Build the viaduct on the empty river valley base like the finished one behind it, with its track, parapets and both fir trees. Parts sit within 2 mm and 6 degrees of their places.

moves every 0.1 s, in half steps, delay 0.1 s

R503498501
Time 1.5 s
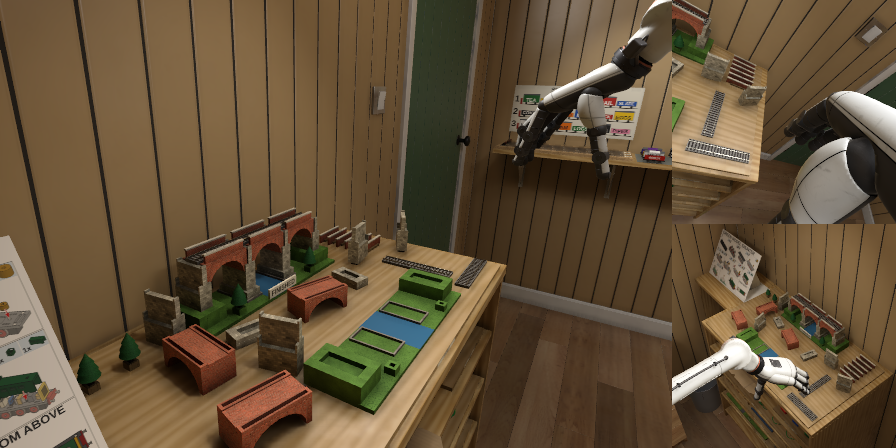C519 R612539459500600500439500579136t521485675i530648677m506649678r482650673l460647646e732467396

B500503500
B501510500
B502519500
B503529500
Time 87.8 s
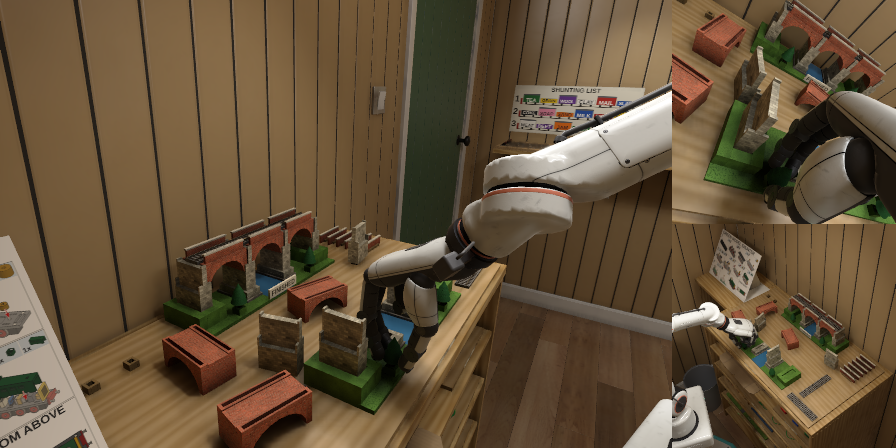C519 R522594380498600501433498574020t522546677i534587678m509587678r486561580l469559572e643487347

Rt500499500i500502500m500502500
R503500501t500498500i500503500m500503500
Rt500497500i500503500m500503500
Rt500493500i500507500m500507500r500500504l501498503
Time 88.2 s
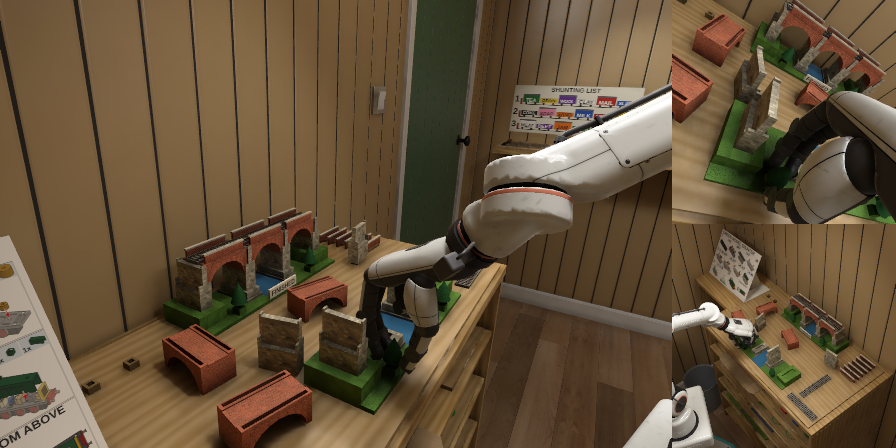C519 R522594380498600501433498574025t521543677i534590679m509589678r486561580l469559572e643487347

Ri500505500m500505500r500498505l501496505
Rt500497500r500497510l500499506
Rl500499504
Rr500500505
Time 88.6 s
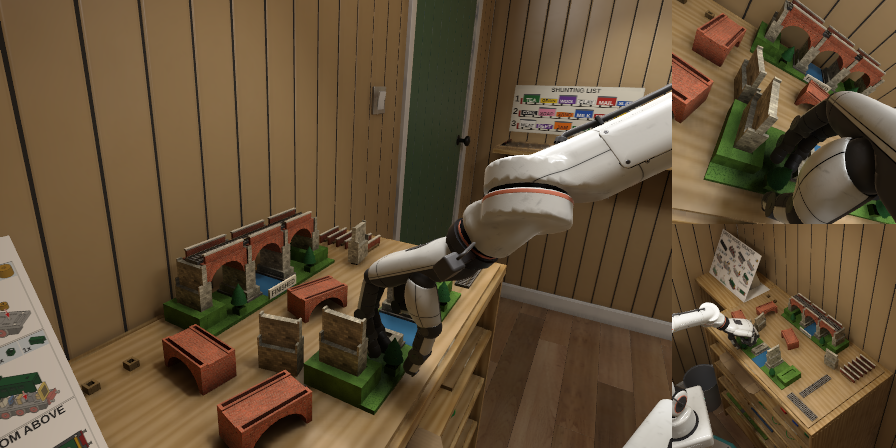C519 R522594380498600501433498574036t521538677i534595679m509595678r486558587l469557578e643487347

Rr500500503l501500502
Rr500500503l501500502
Rl501500502
R501492502r500500502l500500502
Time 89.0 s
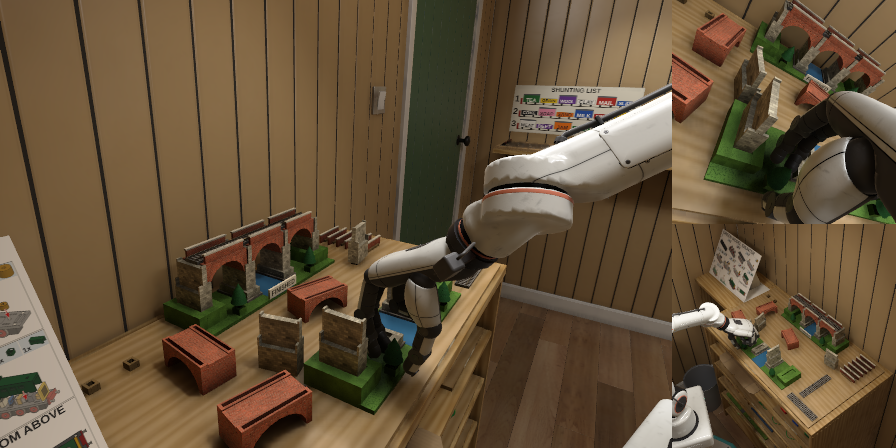C519 R522594380498600501433498574036t521538677i534595679m509595678r486558592l470556581e643487347

R501482502l500500503
R501466502
R503448501
R502442499l501499501
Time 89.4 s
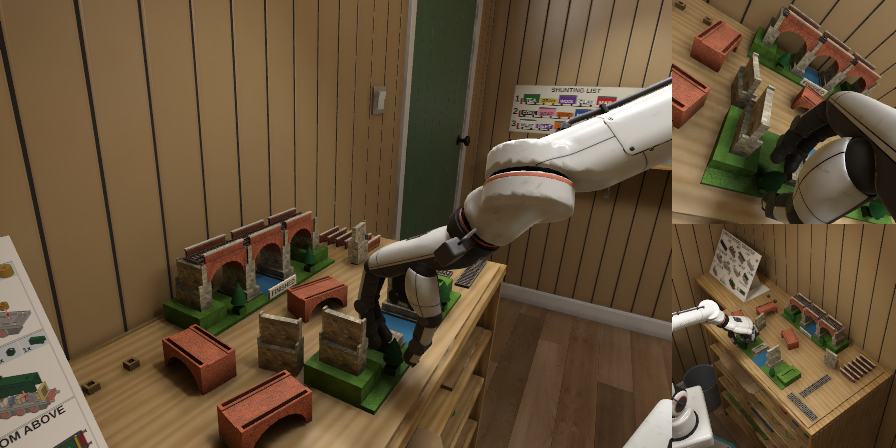C519 R522589380498600501433498574036t521538677i534595679m509595678r486558593l469556584e645487347

R500456500
R501478502
R501492502
hold
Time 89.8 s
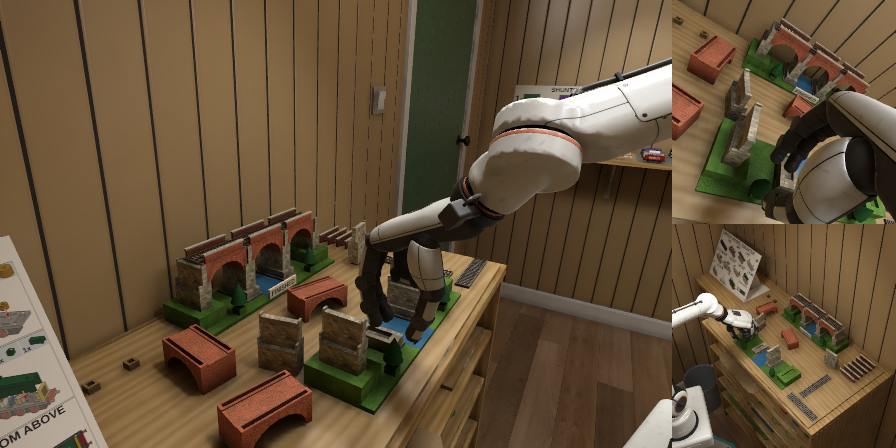C519 R522581380498600501433498574036t521538677i534595679m509595678r486558593l470555584e648488347

hold
hold
R501486502500506500500t500505500i500495500m500497500
R498472501501514502500t500504499i500497499m500499499
R480456502501528502500t500508498i499496499m500497499r500500498l500500498
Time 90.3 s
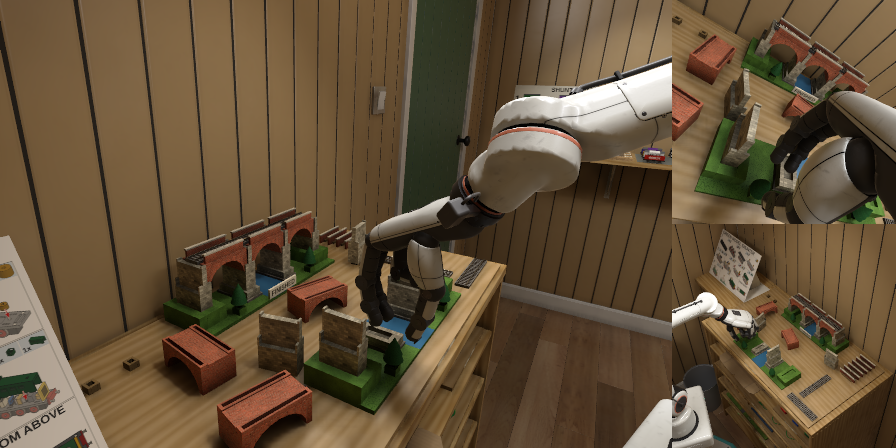C519 R522580380498600501435498576034t521539677i534594679m509594678r486558594l470555584e648488347

R461448504502540499500t500503500i500497500m500496500r500499500l500500501
R434450506501548497500t500503500i500498500m500498500l500501500
R413458509501554497500t500505499i500496499m500498499r500500498l500501498
R407474510502550499500t500500499i500499500m500499500r500500501l501500500
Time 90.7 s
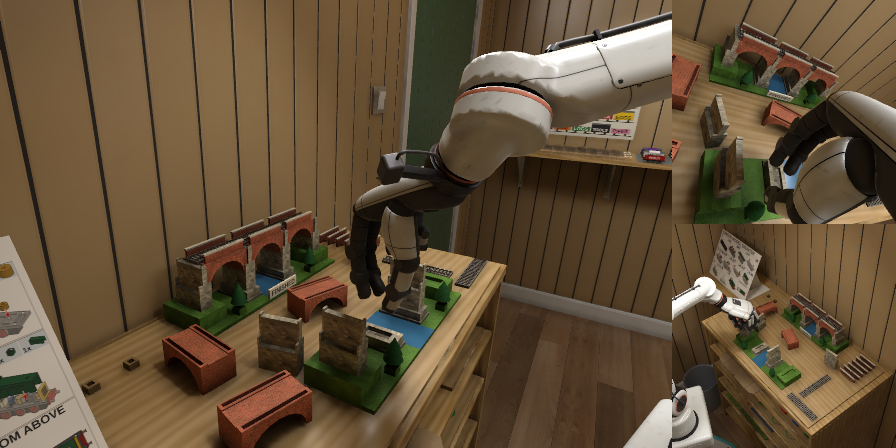C519 R514569381497600502459497591024t521545677i534590678m509590678r486557593l470555585e635486348

R408482509502546499500t500498500l500499501
R414488508502544499500i500501501r500500502
R420496509500544500500t500498501
R426504508501542502500
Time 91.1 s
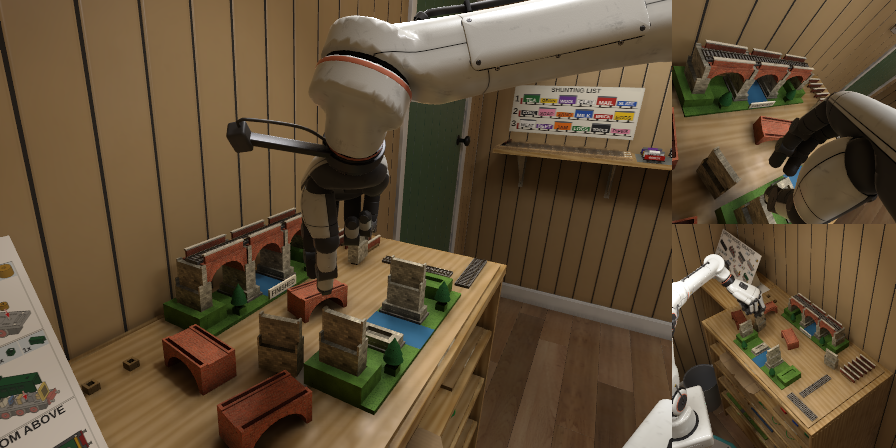C519 R494565383500600503494497600023t521545676i534589678m509589678r486557594l470555585e605490348

R444526507503542501500
R467548503502542499500
R485550502500530500500
R497536502500514500500
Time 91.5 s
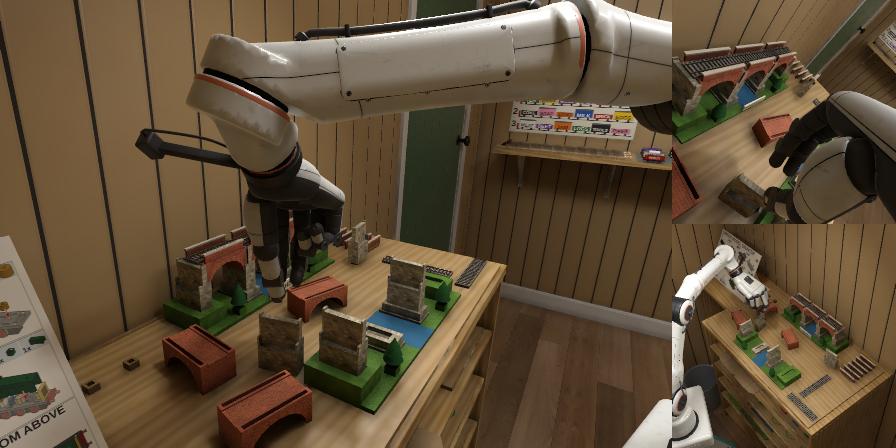C519 R482570384501600504527496596024t521544677i534589678m509589678r486557594l469555585e581502348

R504516502
R503504501
hold
hold
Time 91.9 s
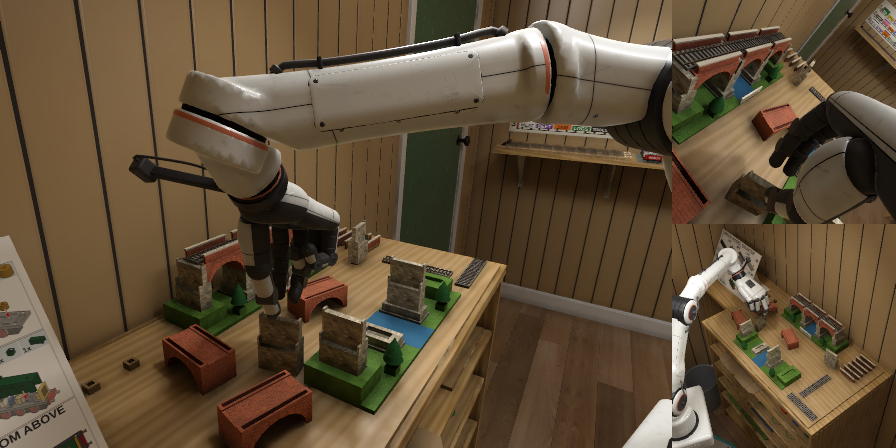C519 R481575384501600504533496594024t521544677i534589678m509589678r486557594l469555585e578505348

R502510499499500503500
R502522499
R503532498
R502536499
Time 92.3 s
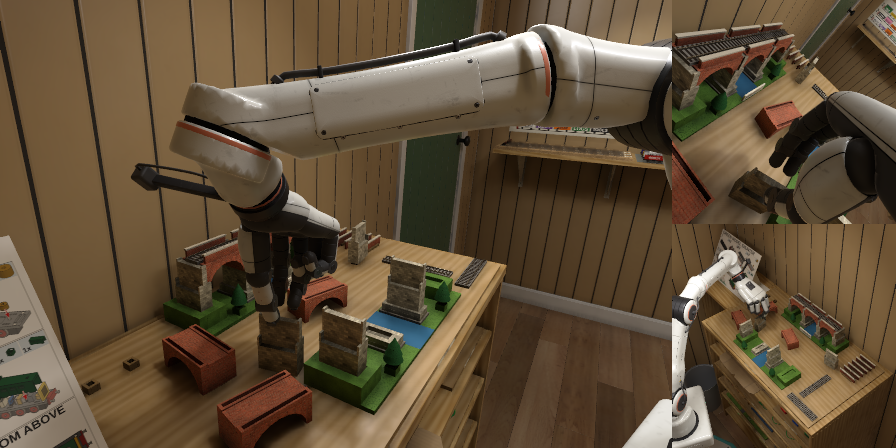C519 R481578384500600504533496594024t521544677i534589678m509589678r486557594l469555585e578505348

R503530501
R503516501
R504504500
hold
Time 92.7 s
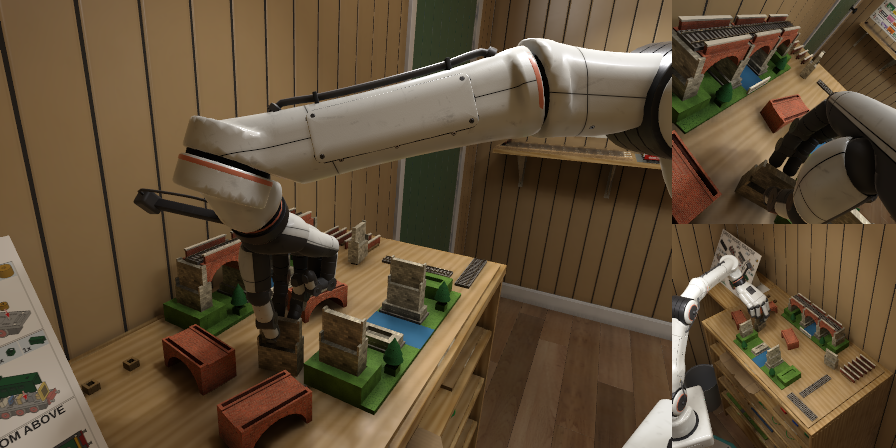C519 R481584384501600504533496594024t521544677i534589678m509589678r486557594l469555585e577505348

hold
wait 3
Rt500505500i500494500m500495500
hold
Rt500505500i500494500m500495500
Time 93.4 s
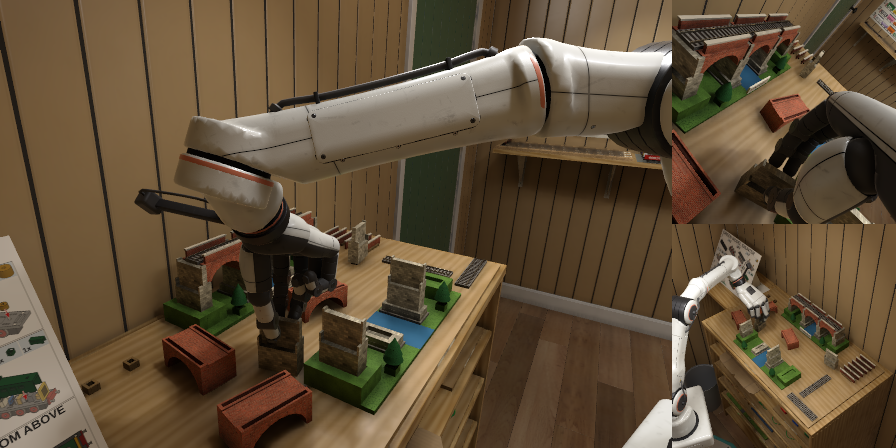C519 R481584384500600504533496594019t521546677i534586679m509587678r486557594l469555585e577505348

Rt500504500i500494500m500495500
Rt500504500i500494500m500495500
Rt500504500i500493499m500495500
Rt500502500i500498499m500495500
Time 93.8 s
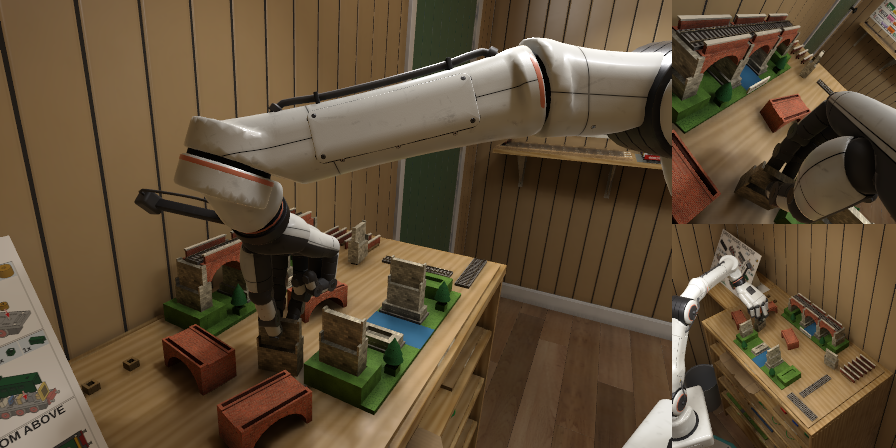C519 R481584384500600504533496594008t522551677i534579679m509581678r486557594l469555585e577505348

Rt500503499i499497499m500499499
Rt501508497i499496498m500498498r500501497l501501498
Rt501513496i499493498m499496497r500500496l501501496
R503492501t501513496i499493498r500500496
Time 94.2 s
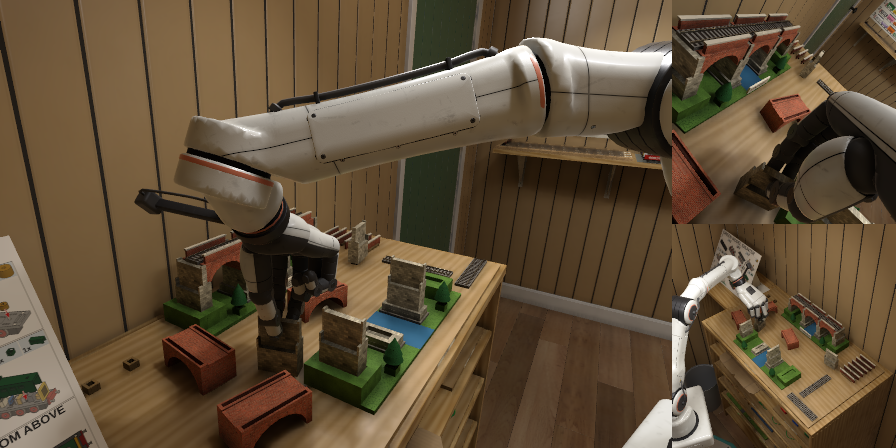C519 R481584384500600504533496594006t521551676i534578678m509580678r486557592l470556584e577505348

R503478501m499495498r500500496l501501496
R503456501500502500500r500500496l501501496
R502430499r500500496
R509408508497504499500r500501496l500501497
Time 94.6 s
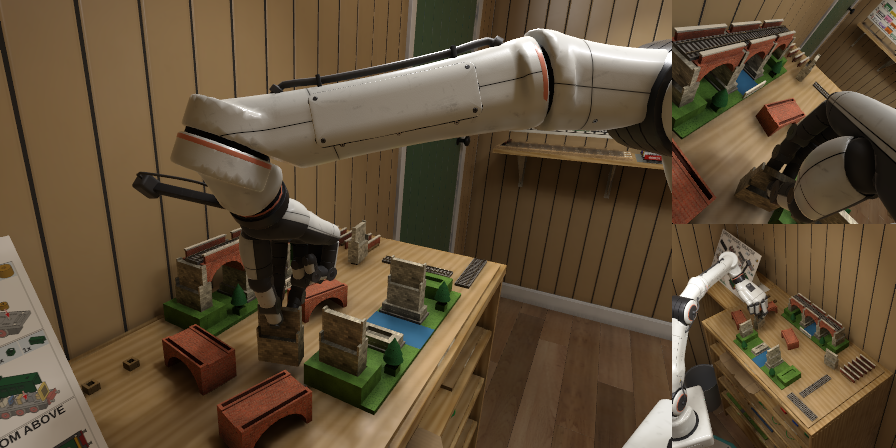C519 R481578384501600504534496594006t521552676i534577678m508580678r486557587l470557578e578505349

R526398524496506500500r500501496l500501497
R548408546496508500500
R572432564497508499500r499501496l500501497
R586458577497508499500
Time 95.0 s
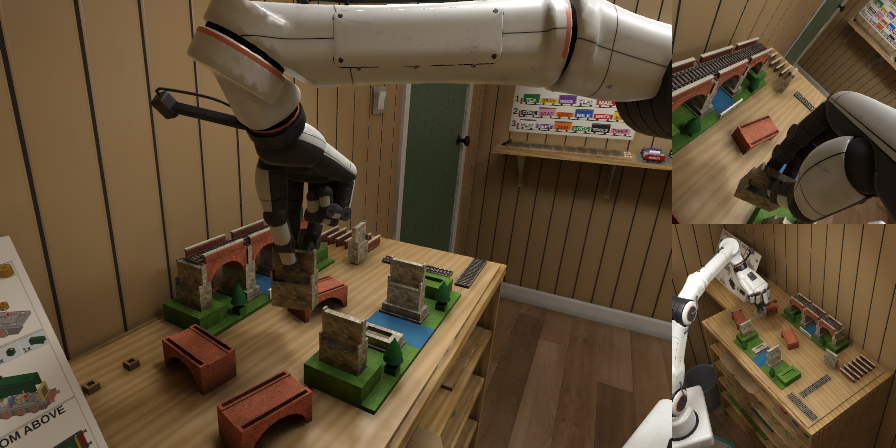C519 R488558391500600501538499592006t521552676i534577678m508580678r487558583l470558575e582502351

R592476583497506499500
R591482586497506499500t502512496r500502499l500501499
R593484585499506498500
R592484583499506498500
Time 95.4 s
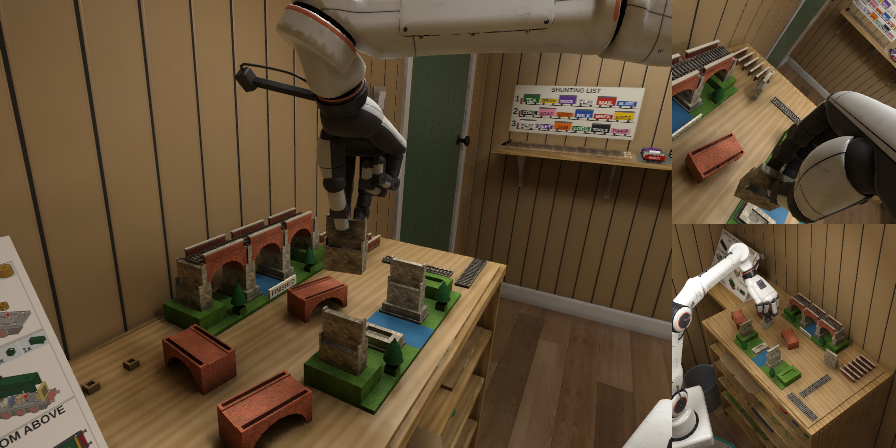C519 R507553409500600498542502591005t521552676i534577678m508580678r486559580l469559573e597493355

R593484585499508498500r499502499
R593484585499508498500
R593486585499506498500
R590490584499506498500
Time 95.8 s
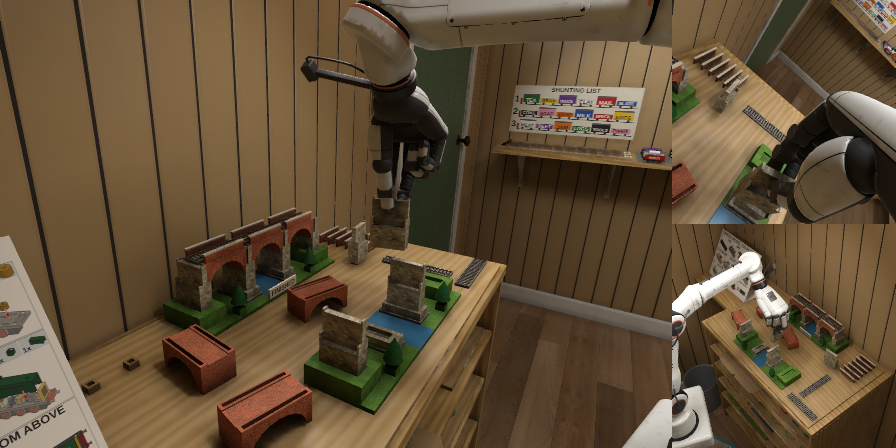C519 R527550427500600496547504588005t521552676i534577678m508580678r485561580l469560573e610489357

R593498585499508498500
R584524576497508499500
R565560560497508499500
R540584537499508498500
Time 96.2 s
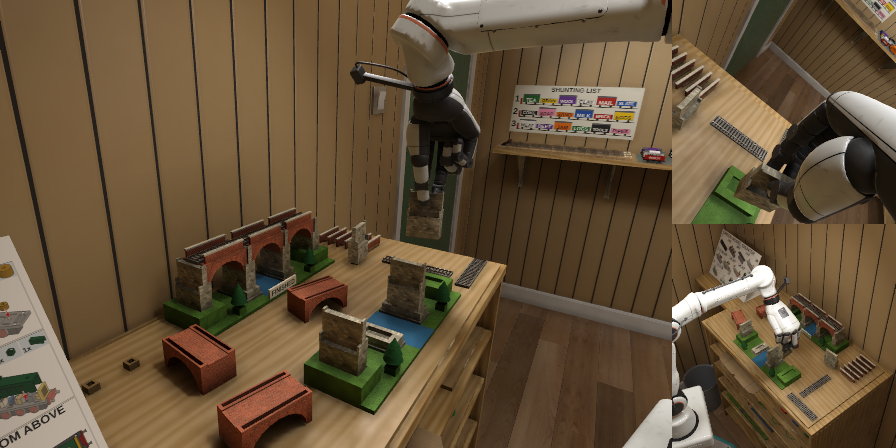C519 R545553444499600492551507586005t521552676i534577678m508580678r485561580l469560573e617488358

R519592517
R505578501502504499500
R501550497
R502526499
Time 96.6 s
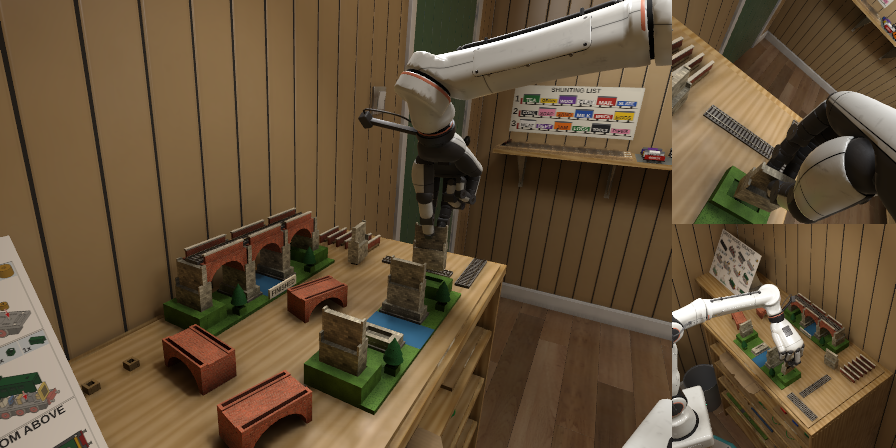C519 R549571448500600492554507584005t521552676i534577678m508580678r485561580l469560573e617488360

hold
R502500499
hold
hold
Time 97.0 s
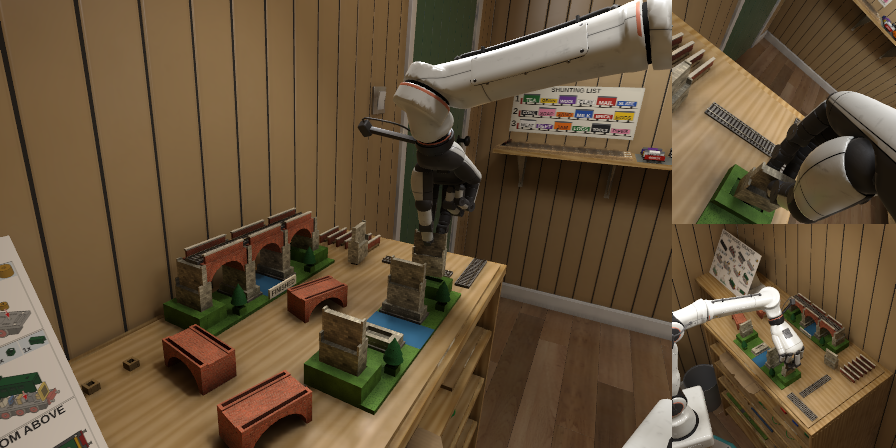C519 R549573448500600492554507584005t521552676i534577678m508580678r485561580l469560573e616488360

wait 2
R503500498
hold
Ri498493497
R502496499
hold
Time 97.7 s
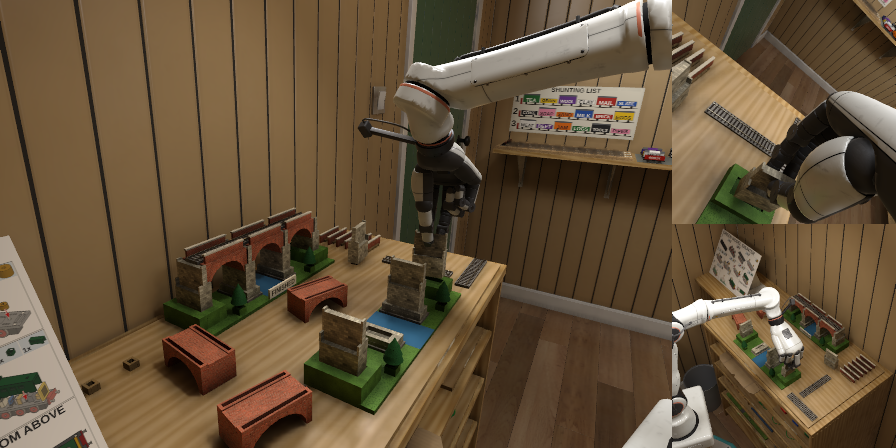C519 R549573448500600492554507584005t521552676i534577678m508580678r485561580l469560573e616488360

R502498499
R502500499500504500500
R502504499502510499500
R502504499502510499500
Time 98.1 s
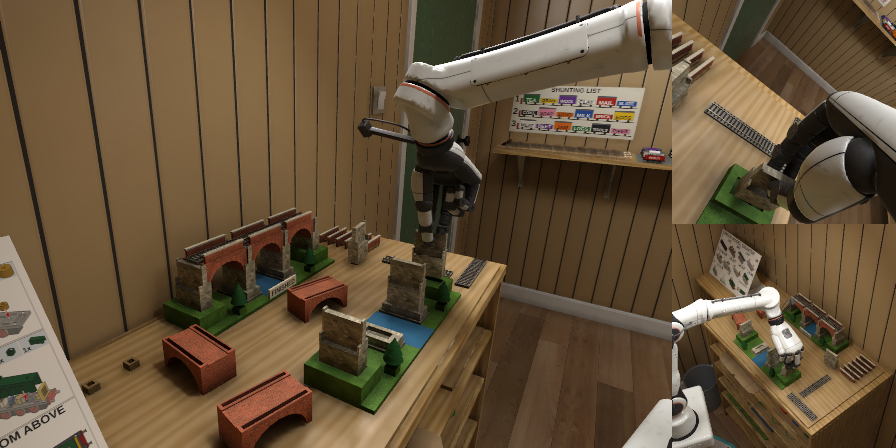C519 R549573447500600492555506583005t521552676i534577678m508580678r485561580l469560573e616488360

R500504500502510499500
R502504499
R502506499
R501504502
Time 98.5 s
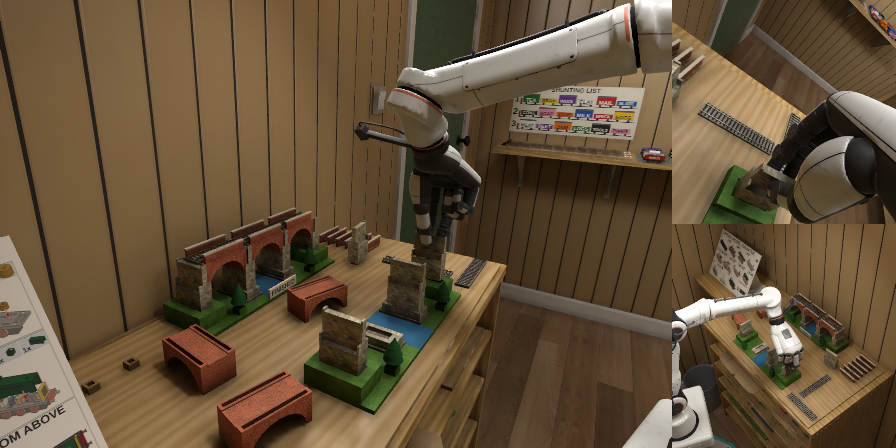C519 R549575448500600494561505579005t521552676i534577678m508580678r485561580l469560573e614489362

R500502504503500501500
R499500498507500500500
R500500488512500497500
R501502486515500498500
